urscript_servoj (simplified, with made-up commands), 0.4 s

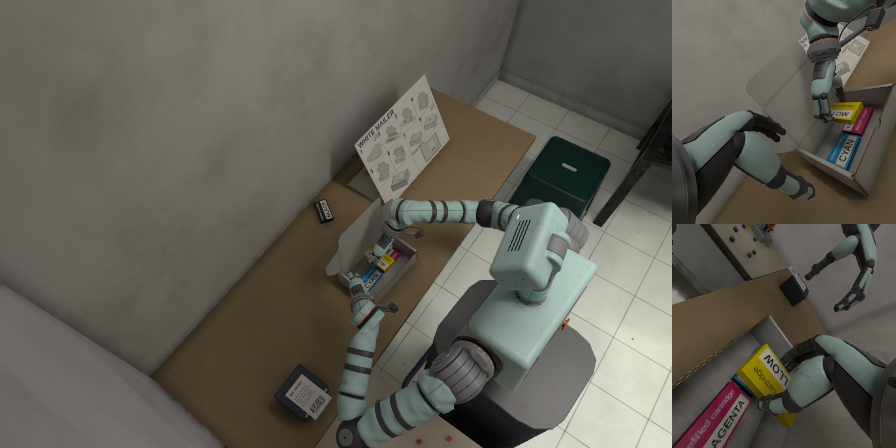R joints 45 22 -37 95 87 -90 -12, 460 4 107, 14 0 -99, 0 100 0, 46, tips 14 7 105, 17 66 106, 4 66 105. L joints 24 59 -27 137 59 -71 62, 413 155 183, 17 -24 -96, -87 41 -26, 72, tips 13 3 105, 18 -82 105, 3 -81 105. Torso joints 286. Base. Camera 14 586 1542, 38 -35 -86, -74 -66 -6
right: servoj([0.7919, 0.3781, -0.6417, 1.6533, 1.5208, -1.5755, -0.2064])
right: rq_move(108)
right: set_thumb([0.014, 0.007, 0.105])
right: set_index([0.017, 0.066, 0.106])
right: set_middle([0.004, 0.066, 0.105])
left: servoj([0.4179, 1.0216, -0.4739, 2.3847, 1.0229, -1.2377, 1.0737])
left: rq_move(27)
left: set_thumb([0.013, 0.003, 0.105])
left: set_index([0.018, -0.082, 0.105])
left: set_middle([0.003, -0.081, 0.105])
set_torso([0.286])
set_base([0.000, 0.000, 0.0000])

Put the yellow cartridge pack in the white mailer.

right: servoj([0.7187, 0.3207, -0.6586, 1.4960, 1.4206, -1.4342, -0.4122])
right: rq_move(153)
right: set_thumb([0.013, 0.021, 0.104])
right: set_index([0.018, 0.057, 0.105])
right: set_middle([0.004, 0.061, 0.104])
left: servoj([0.4168, 1.0220, -0.4731, 2.3855, 1.0226, -1.2368, 1.0735])
left: rq_move(26)
left: set_thumb([0.012, 0.004, 0.105])
left: set_index([0.018, -0.082, 0.106])
set_base([0.000, 0.000, -0.0003])
